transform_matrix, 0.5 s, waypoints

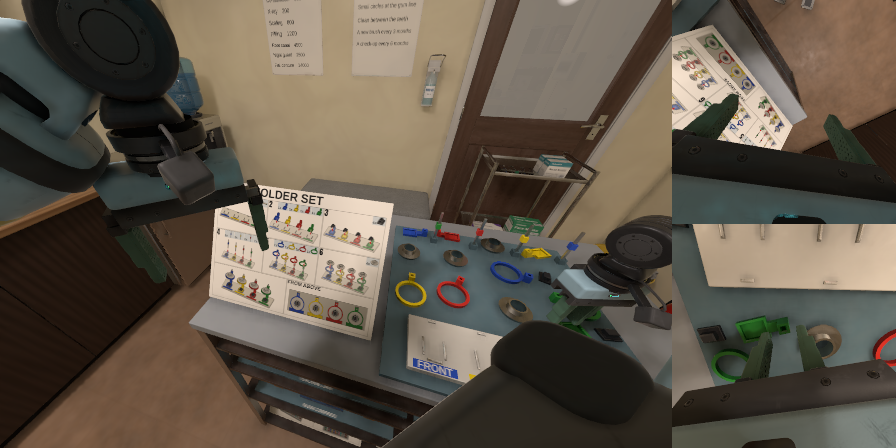R 196 -582 927, 1 0 -100, 47 88 1, 32. L 432 5 1161, 0 0 -100, 0 100 0, 110. Base. Camera 178 -39 1358, 72 -37 -59, -45 -89 0
right matrix: -0.881 0.474 0.005 0.196 0.474 0.881 0.004 -0.582 -0.003 0.006 -1.000 0.927; gripper: 0.032
left matrix: -1.000 -0.001 0.002 0.432 -0.001 1.000 -0.002 0.005 -0.002 -0.002 -1.000 1.161; gripper: 0.110
base: 0.000 0.000 0.000

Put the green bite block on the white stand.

right matrix: -0.881 0.473 0.005 0.196 0.473 0.881 0.004 -0.582 -0.002 0.006 -1.000 0.898
